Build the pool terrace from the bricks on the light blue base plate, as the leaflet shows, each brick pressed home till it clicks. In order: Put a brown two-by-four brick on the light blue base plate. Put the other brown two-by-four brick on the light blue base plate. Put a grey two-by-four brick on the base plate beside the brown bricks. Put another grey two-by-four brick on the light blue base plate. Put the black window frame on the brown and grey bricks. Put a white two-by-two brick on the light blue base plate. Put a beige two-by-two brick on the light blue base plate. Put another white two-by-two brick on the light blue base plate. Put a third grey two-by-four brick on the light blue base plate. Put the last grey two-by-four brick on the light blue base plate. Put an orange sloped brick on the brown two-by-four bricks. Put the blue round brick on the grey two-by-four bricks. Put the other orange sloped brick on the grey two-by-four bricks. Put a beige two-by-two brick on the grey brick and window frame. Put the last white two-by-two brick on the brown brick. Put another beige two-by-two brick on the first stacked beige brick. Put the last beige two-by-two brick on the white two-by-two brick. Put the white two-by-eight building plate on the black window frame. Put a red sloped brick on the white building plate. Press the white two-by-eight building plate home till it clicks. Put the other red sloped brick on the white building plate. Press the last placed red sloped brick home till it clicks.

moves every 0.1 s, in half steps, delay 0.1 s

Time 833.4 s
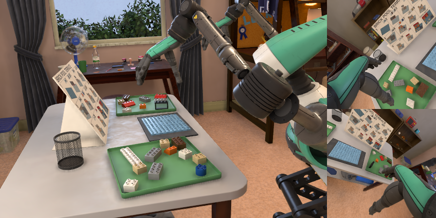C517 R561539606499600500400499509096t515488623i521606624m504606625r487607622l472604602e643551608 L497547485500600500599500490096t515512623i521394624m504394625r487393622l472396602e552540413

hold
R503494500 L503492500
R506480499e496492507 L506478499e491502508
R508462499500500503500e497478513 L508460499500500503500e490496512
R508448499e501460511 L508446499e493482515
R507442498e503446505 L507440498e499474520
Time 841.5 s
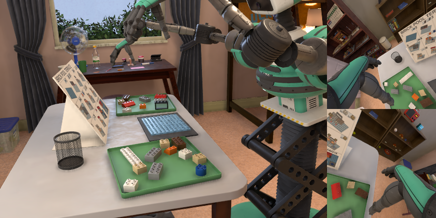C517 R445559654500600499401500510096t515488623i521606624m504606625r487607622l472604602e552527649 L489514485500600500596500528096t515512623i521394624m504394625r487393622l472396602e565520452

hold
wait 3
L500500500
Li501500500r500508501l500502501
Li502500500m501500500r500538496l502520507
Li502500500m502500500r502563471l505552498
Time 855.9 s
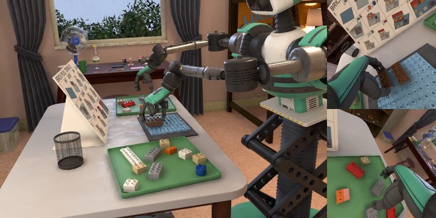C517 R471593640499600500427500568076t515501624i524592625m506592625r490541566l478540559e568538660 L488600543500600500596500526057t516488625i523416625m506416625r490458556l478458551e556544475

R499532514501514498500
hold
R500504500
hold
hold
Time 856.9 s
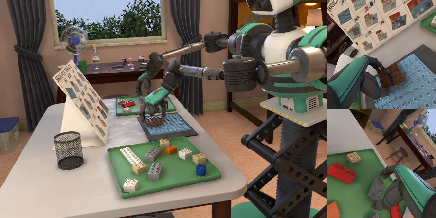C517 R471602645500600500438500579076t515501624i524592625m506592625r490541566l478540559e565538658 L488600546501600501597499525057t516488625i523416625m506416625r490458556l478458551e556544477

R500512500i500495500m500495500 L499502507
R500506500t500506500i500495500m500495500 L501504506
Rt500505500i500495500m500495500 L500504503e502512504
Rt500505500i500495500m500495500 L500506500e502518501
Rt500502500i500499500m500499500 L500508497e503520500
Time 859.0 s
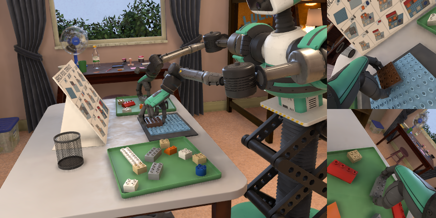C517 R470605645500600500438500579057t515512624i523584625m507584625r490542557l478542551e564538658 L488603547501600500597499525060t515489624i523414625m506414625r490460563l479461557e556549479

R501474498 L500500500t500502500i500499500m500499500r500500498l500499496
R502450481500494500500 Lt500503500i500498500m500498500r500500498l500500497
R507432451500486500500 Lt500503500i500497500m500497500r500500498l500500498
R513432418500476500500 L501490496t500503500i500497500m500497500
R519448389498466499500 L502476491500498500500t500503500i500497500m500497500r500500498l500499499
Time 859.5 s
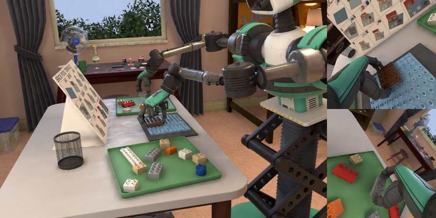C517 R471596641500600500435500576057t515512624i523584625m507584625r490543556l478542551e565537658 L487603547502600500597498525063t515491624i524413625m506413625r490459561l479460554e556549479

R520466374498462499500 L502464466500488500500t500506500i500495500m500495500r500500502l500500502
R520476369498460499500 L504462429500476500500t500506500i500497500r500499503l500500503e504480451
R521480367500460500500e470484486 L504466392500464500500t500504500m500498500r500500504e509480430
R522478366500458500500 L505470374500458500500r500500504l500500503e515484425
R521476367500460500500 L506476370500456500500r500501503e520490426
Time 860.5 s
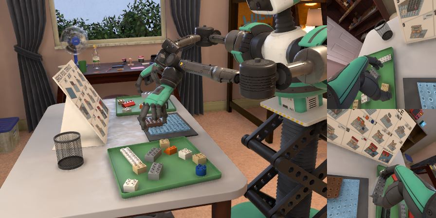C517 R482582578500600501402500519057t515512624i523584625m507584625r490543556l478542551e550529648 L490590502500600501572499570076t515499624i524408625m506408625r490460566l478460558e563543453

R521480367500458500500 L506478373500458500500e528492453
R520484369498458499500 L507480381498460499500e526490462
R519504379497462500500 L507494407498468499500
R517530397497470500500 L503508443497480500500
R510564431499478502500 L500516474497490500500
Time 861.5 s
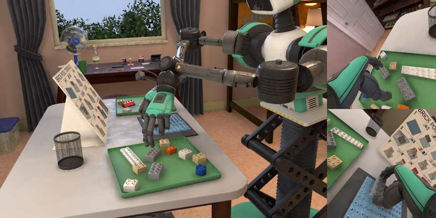C517 R490598536500600500403500475057t515512624i523584625m507584625r490543556l478542551e531531625 L491587469500600500540500592076t515499624i524408625m506408625r490460566l479461560e570542441

hold
hold
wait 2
R500502503500500497500
R501504506
R501506506498498499500
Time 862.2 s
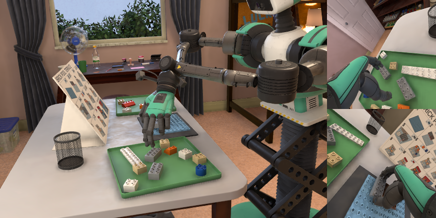C517 R490600536500600500403500475057t515512624i523584625m507584625r490543556l478542551e531532625 L491587469500600499540500592076t515499624i524408625m506408625r490460566l479461560e570542441

R500506503
R499508502
R499508502
R500514500
R502522501
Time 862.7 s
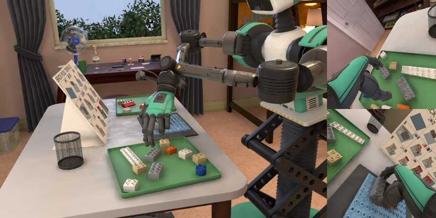C517 R489602537501600499403500474057t515511624i523583625m507584625r490543556l478542551e531533626 L491587469500600499540500592076t515499624i524408625m506408625r490460566l479461560e570542441

R502530501
R503538503
R503538503e497508495
R503540503
R503540503
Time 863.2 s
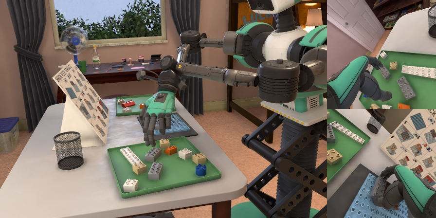C517 R489603537499600498403499474057t514511624i523583625m506583625r490543556l478542551e531534626 L492587469500600499540501592076t515499624i524408625m506408625r490460566l479461560e570542441

R503538503t503534493i499484498m500485497
R503522503t501512499i500495500m500495500
R503506503t501500500i500501500m500501500
R502502501503500497500t500499500i500501500m500501500
Rt500499500
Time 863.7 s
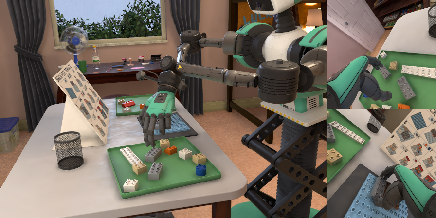C517 R489603537500600499403500474059t514510624i523584625m506584624r490543556l478542551e531533625 L492588469500600499540500592076t515499624i524408625m506408625r490460566l479461560e570543441

Rt501505501i501498501m500500501r500498510l501497509
Rt501513500i500495501m500496501r500498509l501497507
R502502501t502522498i500490500m500491499r500499505l501499504
Rt501510499i500495499m500495499r500500498l500500498 L498506506
R500500500t500498499i500500499m500500499r500502496l500500498 L494514516
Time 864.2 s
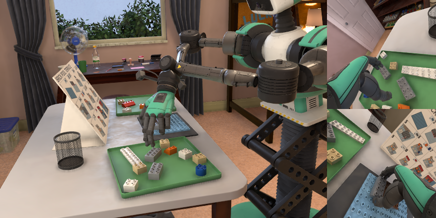C517 R490603537501600500403501474059t515511624i524585626m506585625r490541564l479539558e531533625 L491587469500600499540500592076t515499624i524408625m506408625r490460566l479461560e570542441

Rt500497500i500502500m500502500l500500498 L490526534
R500498500t500496500i499502500m500502500r500501498 L485540553
R500488503t500497500i499503500m500503500r500500498l500501498 L485548553
R499470507t500495500i500503500m500504500r500499499 L491544536
R503450531500504500500i500503500m500503500r500499502l500500502 L496528515
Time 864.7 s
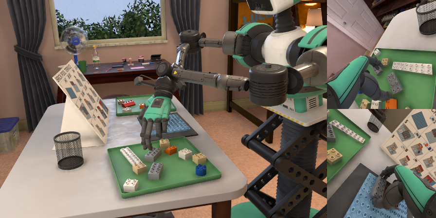C517 R490603537501600500403501474065t515507624i523587625m506587625r490542560l478540555e531533625 L489593477500600500540500592076t515499624i524408625m506408625r490460566l479461560e566546448

R508438569500510500500r500498503l501499503e540478561 L499514504
R509442606500516500500i500501500r500498504l501498503e561484586 Le501498498
R511456628500520500500r500499503l501499503e579498596
R512466637500522500500
R511470638500522500500r500500502
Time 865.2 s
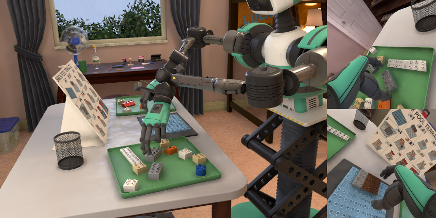C517 R491590556500600499401500484072t515503624i523590625m506590625r490540563l479538557e543530641 L488598480500600500540500592076t515499624i524408625m506408625r490460566l479461560e565547450

R512470637501520498500t500501500r500500502l500501501
R511470638501520498500
R510470635501520498500
R511474631501520498500
R509486606501516498500e577530522
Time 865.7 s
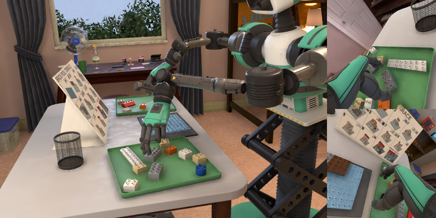C517 R492583587500600499400500500072t515503624i523590625m506590625r490540566l479539559e568536660 L488599480500600500540500592076t515499624i524408625m506408625r490460566l479461560e565547450

R505506566502510501500
R500516531
R500510510501502498500
R500502503
hold
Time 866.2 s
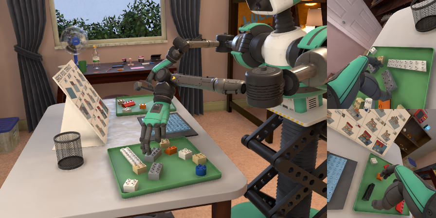C517 R494582606500600500400500510072t515504624i523590625m506590625r490540566l479539559e580541663 L488599480500600500540500592076t515499624i524408625m506408625r490460566l479461560e565548450

hold
Rt500499501i500501501m500499500
Rt500496501i498505501m499488498
Rt500491500i495510500m498464481
Rt500487499i493512499m499458463
Rt501488498i494510498m501468458
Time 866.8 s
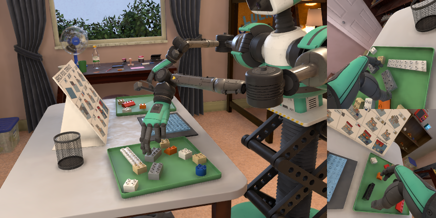C517 R494582606501600500401501510071t515499625i521596626m505575621r490540566l479539559e580541663 L488599480500600500540500592076t515499624i524408625m506408625r490460566l479461560e565548450

hold
hold
Rt500499500m501499494
Rm500500495
R500502500t500510502i500495502 L502504501
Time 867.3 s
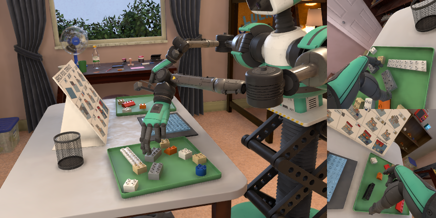C517 R494582606501600500401501510072t515487623i515606624m506543578r490540566l479539559e580541663 L488599480500600500540500592076t515499624i524408625m506408625r490460566l479461560e565548450

R500504500t500512502i500489502 L502510501502500501500
R500512500t500509501i500489501 L499520502
R502518501i500495500 L498526499
R502528501t500501500i500497500 L500526500t500495500i500505500m500505500
R502534501t500503500 L502518501
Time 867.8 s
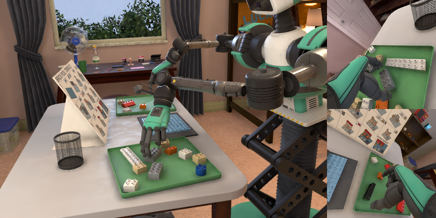C517 R494584606500600500401500510055t515498625i515594625m506543574r490540566l479539559e580541663 L488602480500600500540500592076t515499624i524408625m506408625r490460566l479461560e565549450

R501536498t500508501i500490501m500500499r500501499 L502510501t500495500i500505500m500505500
R501532498t500501500i500499500m501500500r500501500 Lt500495500i500505500m500505500
R500524500t500506500i500494500 Lt500495500i500505500m500505500
R500516500t501517499i501484499m500500497r500500498l500500498 Lt500495500i500505500m500505500
R500508500t500500499i500499500m499500500r500500501l501500500 Lt500499500i500501500m501500500
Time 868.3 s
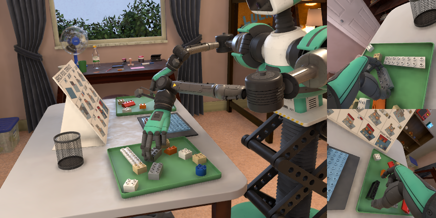C517 R494592606501600500400501510048t515503625i515589626m507543574r490541566l479539559e580541663 L488605480500600500540500592062t515492624i524415625m506415625r490460566l479461560e566551450

Rt500494499i500508499m500500501 Lt501484499i499507500m500506499r500500498l500500499
Rm500500502l500500501 L500490500t502468495i499515499m500514498r500500497l500500497
L500474503500502500500t503457489i498521497m499520495e496480499
L501458527500514500500t503459490i498522497r500500497l501500497e494474501
L505450563501532498500t503458488i498524496m499522494r500500497l501499497
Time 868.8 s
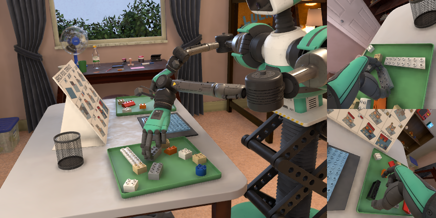C517 R494594606501600500400501510050t515502624i516591625m506543574r490540566l479539559e580541663 L488603480500600500540500592058t515489624i524417625m506416625r490460564l479461557e565549450

L510458599501550498500t503458489
L510474620500562500500r500500497l500500498
L511490631500568500500r500500497l500500498e486492527
L510496633500568500500e483492533
L511500628500566500500e484496536
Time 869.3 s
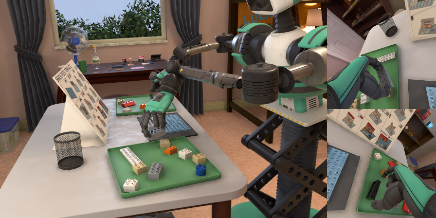C517 R494594606501600500401501510051t515502624i516592625m506543574r490541566l478539559e580541663 L490595500500600500570500571057t515489625i523417625m506417625r491460560l479460554e563546454

L512510621501564498500r499499498l500499498e486504535
L508520594501550498500
L504532555502528501500
L502530520502512501500
L500516503t503458488r500498499l500499500
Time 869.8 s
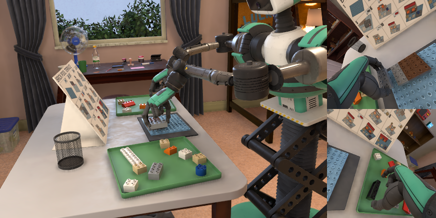C517 R494594606501600500401501510051t515502624i516592625m506543574r490541566l478539559e580541663 L492598530501600499596499527057t515489625i523417625m506417625r490460557l479459551e559546462

hold
L501500498
hold
R502500501
R502508501500500503500 L499502502
R502516501 L499502504502498501500
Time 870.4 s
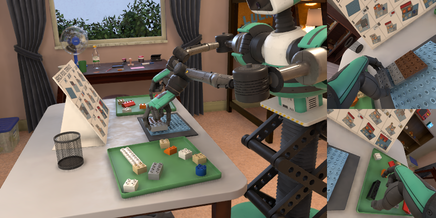C517 R494594606501600500401501510051t515502624i516592625m506543574r490541566l478539559e580541663 L492600530500600500597500525057t515489624i523417625m506417625r490458556l478458551e560548462

R502524501 L498502506504498501500
R502528501 L499502504
R500528500 L497502503
R500522500t500505500i500495500 L499502504502500501500
R502516501t500507500i500490500
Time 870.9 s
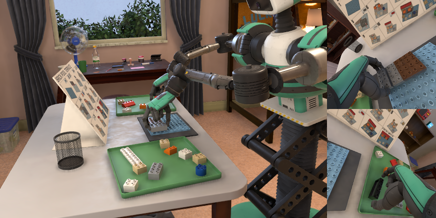C517 R494599606499600500400499510051t515502624i516592625m506543574r490541566l478539559e580541663 L492601531500600502597499526057t515489624i523417625m506417625r490458556l478458551e560548462

R502510501t500507500i500493500
R500504500t500506500i500494500 L500502500
Rt500501500i500498500 L500504500
Rt501516499i501483499m500500498r500500498l501500499 L500506500
Rt502531495i503469494m500500497r500500497l501500497 L498508499
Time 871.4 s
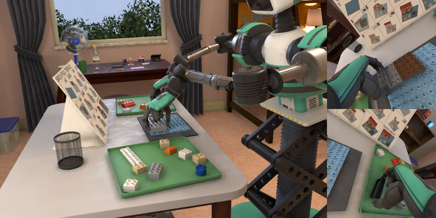C517 R494602606499600500400499510041t515508624i516584625m506543574r490541566l478539559e580541663 L491602532500600503597500526057t515489624i523417625m506417625r490458556l478458551e560549462

Rt503543490i504459489m500500497 L500514500
Rt503541490i504461489m500500497r500500497 L503522500
Rm500500497r500500497l501500498 L503530500
Rt503537492i503464491m500500497l501501498 L503538500
Rt504532494i501468493m500500497r500500497l500501498 L503538500
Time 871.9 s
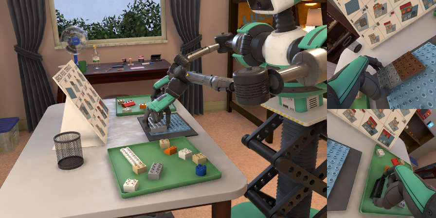C517 R494602606499600500400499510037t514510624i517582625m506543570r490540562l479539556e580540663 L491603532498600503597501526057t514489624i523417625m506417625r490458556l478458551e560550463

Rt504526496i500474495m500500497l500500498 L503540500
Rt503521498i500479497m500500497r500500497l500500498 L503540500
Rt502517498i501483498m500500497l500501498 L503538500t503467493i499517498m500516497
Rt501514499i501486499m500500497r500501497l500501498 L503522500t501488500i500506500m500505500e498500499
Rm500501498 L503506500t500501500i500499500m500499500
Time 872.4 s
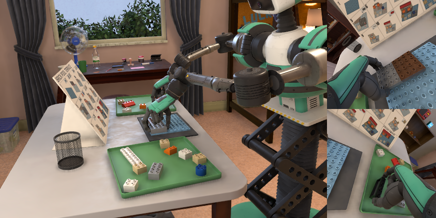C517 R494602606499600500400499510038t516509624i515582625m506544566r490540559l479540553e580540663 L491604532498600503596501526057t514490624i523418625m505418624r490458556l478458551e560551463

Rt500521498i501480498l500501499 L501502498i500499500m500499500
R498500499500502500500t501530495i502472495r499502499 Lt500501500i500499500
Rt502534494i503469493 Lt501495500i501501500m501500501r500502510l501503508
Rt502533494 Lt502486500i500505500m501504501r500502508l501502507
Rt502531495 Lt502476498i500511500m500510500r500501504l500501504
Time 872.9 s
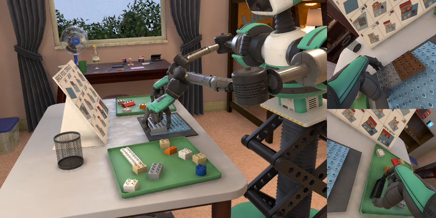C517 R494602606499600500401499511039t515510624i514582625m506544563r490542556l478542551e580541663 L491603532499600503597500526062t514492624i523415625m506415624r490459558l478459553e559550462

Rt502530495i503471494m500501499 Lt501489499i499505500m500505499r500500498l500500498
Rt502528496i503473495 L500500500t499502500i500499500m499500499r500499496l500500498
Rt502527496i503475496 Lt499503500m500498499r500499496l500500498
Rt501526496i502476496 Lt500504500i500498500m500498500r500500498l500499498
R500490500t501525496i502476496 L501490498t500504500i500497500m500497500r500500498
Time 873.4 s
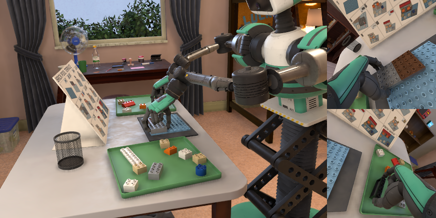C517 R494602606499600500401500511039t515509624i515582625m506545562r490543556l478542551e580541663 L491604532499600503597500526062t514492624i524415625m506415624r490459560l478461555e560550462

R498474496500502500500t501526496 L501472496t500504500i500497500m500497500r500500499
R494456472500514500500 L509456474500496500500t501493500i500507500m500506501r500501507l501501506
R489450431500536500500 L525446438500490500500i500507500m500508501
R481456394503554500500e352456441 L539454402500484500500t501488500i500505500m500505500r500500505l501501504e535476420
R475468373504566501500e323442404 L542466382500480500500t500499500i500501500m500501500r500499502l500500501e546478409
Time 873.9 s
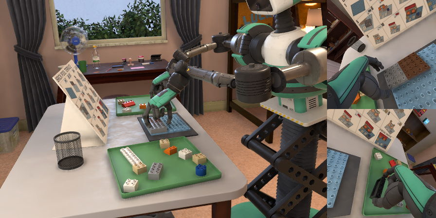C517 R493595601500600499402500521039t515509624i515582625m506545562r490543556l478542551e573539661 L494596526499600502596500529057t515490624i524418625m506417625r490460564l479461558e561547457

R473480366504570501500e325440369 L546478375498480499500t500496500i500505500m500505500e556484406
R474488365502572501500e346456345 L549482374498480496500t500497500m500505500r500500501e564490410
R475486363502570501500e374474332 L549480374497480497500m500505500e573490415
R477484362500570503500e403480322 L549480374498480499500t501485498i499507499m500507498r500500499l500500499e580488421
R478490363502568501500e432470318 L550482373498480499500t500499500i500501500m500501500r499500500l500500501e587488426
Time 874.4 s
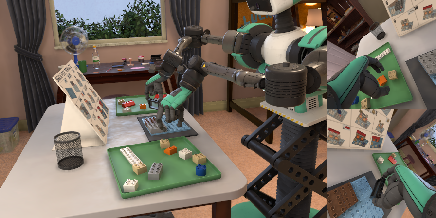C517 R487590568500600501431499572039t515509624i515582625m506545562r490543556l478542551e534528629 L505589496499600502590500545045t515483624i524423625m506423625r490460566l479461559e576543435

R477494370500566503500e459464316 L550482373500478497500e591488433
R481504397500552503500e483478351 L548482376498480499500r500500501l500500501e590490444
R490518437499532502500e494500410 L546482385498480499500e591490453
R495524475499514502500 L538494410498484499500e569494469
R497514495 L523510444498490499500
